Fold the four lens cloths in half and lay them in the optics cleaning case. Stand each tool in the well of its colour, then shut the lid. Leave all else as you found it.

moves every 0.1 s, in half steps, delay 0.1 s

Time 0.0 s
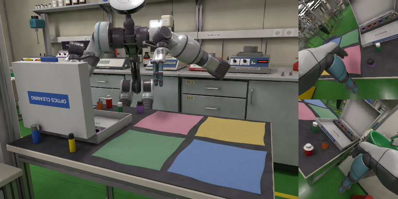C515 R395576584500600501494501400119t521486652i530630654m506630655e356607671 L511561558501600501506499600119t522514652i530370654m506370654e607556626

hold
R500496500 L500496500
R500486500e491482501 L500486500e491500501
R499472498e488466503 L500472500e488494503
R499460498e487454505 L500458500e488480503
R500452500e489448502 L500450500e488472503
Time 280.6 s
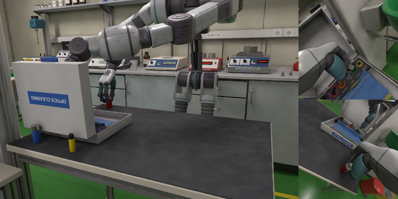C515 R441589578500600500457500410026t521533653i530580654m506579654e427507712 L402573492499600500571501571033t521469653i530415654m506415655e534498526

L554488512
L567484516
L578482519e581502440
L584482520e585498443
L587480518e583498448
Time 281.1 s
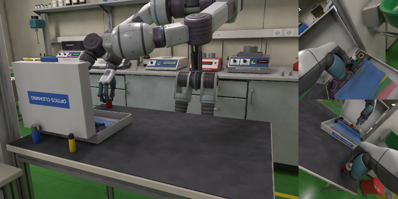C515 R441589578500600500457500410026t521533653i530580654m506579654e427507712 L419568496498600499571502571033t521469653i530415654m506415655e552499513

L588482515e583498456
L587482514t500501500m500499500e582498461
L586482512e579498465
R500500500 L589484510502498499500i500499500e580498467
R500488500 L595484507498494501500t500501500i500498500m500499500e585498471
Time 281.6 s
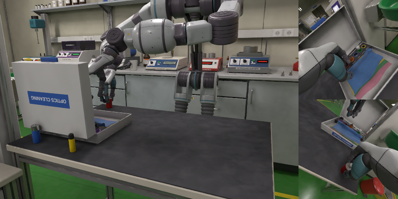C515 R441589578500600500457500410026t521533653i530580654m506579654e427507712 L443563500498600499571502571034t521469653i530415654m506414655e574499501

R500476500e486476496 L600482504497490502500t500502500m500499500e587498474
R500464500 L604482503497488502500i500498500m500498500e590500479
R499458498 L609486503497486502500e592500483
R499458491 L610486502495486503500t500502500i500498500m500498500e594500486
R497460479 L611486499495484503500e594500491
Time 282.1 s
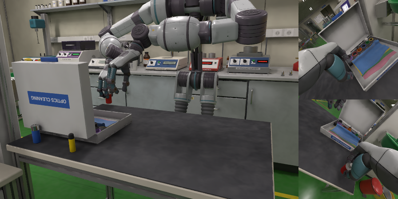C515 R441581578500600499457500410026t521533653i530580654m506579654e424501711 L470558501495600494563508577038t521471653i530412654m506412655e599499494

R494462462 L610488498494484501500t500502500m500498500e590500495
R491464450 L606486498494486501500e588496499
R489474442e505566457 L601490498496486500500t500502500i499498500m500498500e587496502
R491482438e517590455 L598492498498486501500e584494504
R496490435e513582443 L597492499498488501500i500499500e586492507
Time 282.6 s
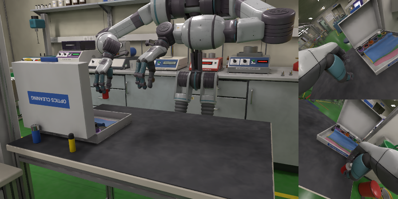C515 R439573565500600500457500410026t521533653i530580654m506579654e421504703 L498555501492599488552514584043t521474653i530410655m506410655e624499493

R494494431 L598492498497490499500e588490511
R496498426 L602492495499490498500e593488515
R499500419 L605494493499490498500e596486520
R499498412498500501500 L604492494499490498500e598482524
R501496407 L602494495500490500500e596480529
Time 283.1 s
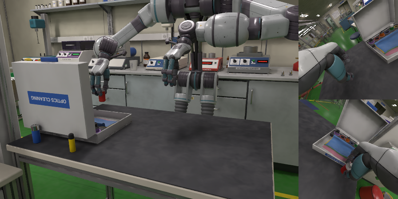C515 R438572545501600500457500410026t521533653i530580654m506579654e424524684 L525552500493599485543516589044t521474653i530409655m506409655e649496496

R501498404 L597496496500490500500e594480533
R500498402498500501500 L590496495500490500500e585478533
R500498402497500502500 L576494495499492498500e572478532
R500500402 L562496496499494498500e559482530
R499498403 L543498498500496500500e543486521
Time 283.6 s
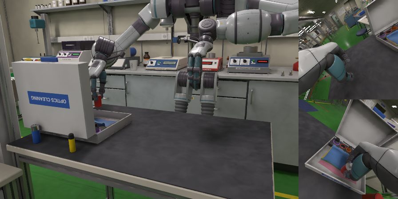C515 R438572519500600499457499410026t521533653i530580654m506579654e428538658 L549551499494598484536517592045t521474653i530409655m506409655e673491505

R498500406 L527500498
R495502410 L513500499500498500500
R492498412
R490500420496500500500
R487500427
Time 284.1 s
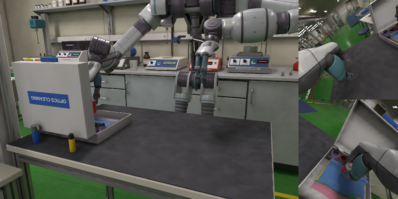C515 R437572497500600499458499409026t521533653i530580654m506579654e434542632 L555550499494598484534518592045t521474653i530409655m506409655e680489509

R485506432
R485510435
R484516445
R483518456
R489520474
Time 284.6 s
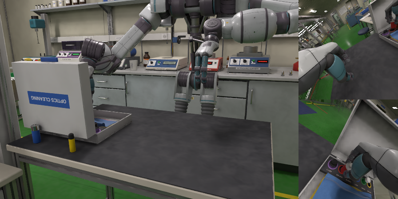C515 R433574477500600498458498409026t521533653i530580654m506579654e438541616 L554550499494598484534518592045t521474653i530409655m506409655e680489509

R492520491
R496520498
R499518498 L500500500
R498514497
R499512498
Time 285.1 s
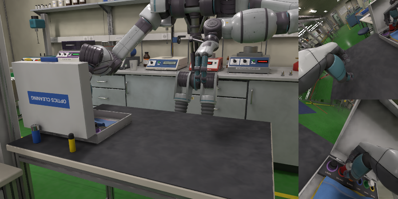C515 R431579474500600497457498410026t521533653i530580654m506579654e440542613 L554550499494598484534518592045t521474653i530409655m506409655e680489509

hold
hold
R500498500
hold
hold
hold
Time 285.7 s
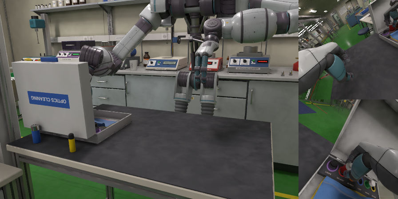C515 R431580474500600497457497410026t521533653i530580654m506579654e441543613 L554550499494598484534518592045t521474653i530409655m506409655e680489509

R498502501503500501500
hold
R500502500
R500506500
R500508500
R500508500
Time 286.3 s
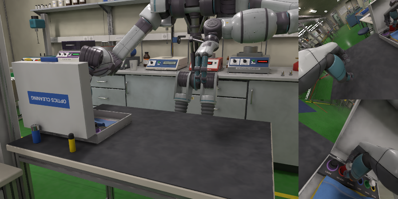C515 R431581474500600498457498410026t521533653i530580654m506579654e441542612 L554550499494598484534518592045t521474653i530409655m506409655e680489509

R500508500
R500512500
R500514500
R500514500
R498516501
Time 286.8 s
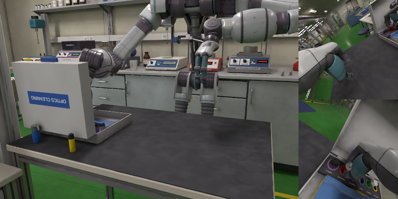C515 R431584474500600498458498409026t521533653i530580654m506579654e442543613 L554550499494598484534518592045t521474653i530409655m506409655e680489509

R498516501
R500514500
R500508500
R500506500
hold
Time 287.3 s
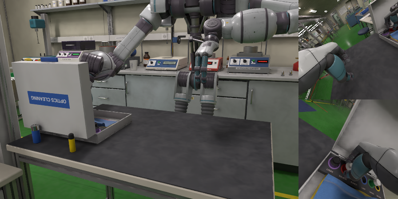C515 R431587474500600498458498409026t521533653i530580654m506579654e442544613 L554550499494598484534518592045t521474653i530409655m506409655e680489509

hold
hold
Rt501506499i500496499m500499500
Rt501500500i500499500m500499500
Rt500499500i500501500m500501500
hold
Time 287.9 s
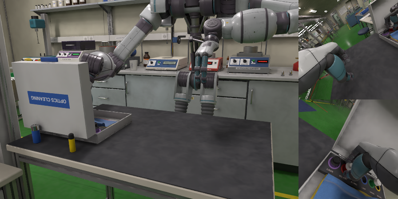C515 R431588474500600498457498410028t522532653i530581655m506579654e443544613 L554550499494598484534518592045t521474653i530409655m506409655e680489509

Rt500499500i500501500m500502500
Ri500501500
Rt500495500i500505500m500505500
Rt500493500i500509500m500510500
Rt500495500i500507500
Ri500505500
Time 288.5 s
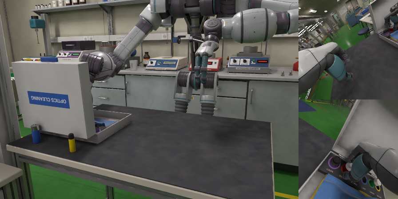C515 R431588474500600498457498410038t521527653i530586655m506585654e443544613 L554550499494598484534518592045t521474653i530409655m506409655e680489509

R500502500i500504500m500504500
hold
R499496498m500503501
R499486498i500503501m500503501e492490498
R500470500
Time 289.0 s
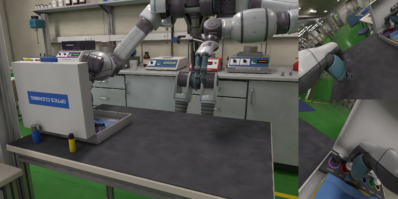C515 R431587474500600498457498410045t521525653i530590654m506590654e442544613 L554550499494598484534518592045t521474653i530409655m506409655e680489509

R500458500i500499500m500499500
R502458503
R503458505
R506460510
R507464517
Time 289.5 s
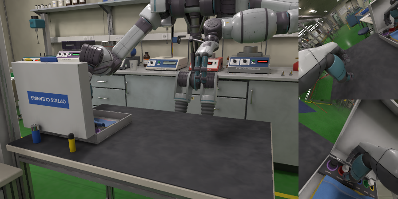C515 R431579475499600498457498410046t521525653i530591655m506591655e440541613 L554550499494598484534518592045t521474653i530409655m506409655e680489509

R513468522
R521470527500498500500
R534470533497496502500
R546472542494492501500
R557476550494488501500
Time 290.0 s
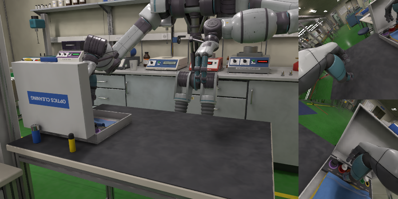C515 R436568481499600497459497409046t521525653i530591655m506591655e437541618 L554550499494598484534517592045t521474653i530409655m506409655e680489509

R566476552492488502500e489506553
R572478555490486503500
R575480556490486503500
R575482556492486502500
R571482553492486502500
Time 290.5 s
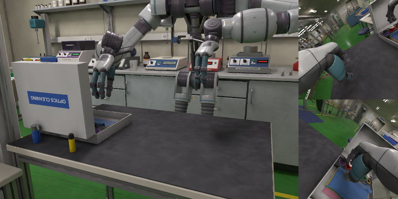C515 R452563493496599489469488406046t521525653i530591655m506591655e436544633 L554550499494598484534518592045t521474653i530409655m506409655e680489509

R567482551492486502500
R566484549492486502500
R567484551491484501500
R572484555493484500500
R575484556491484501500
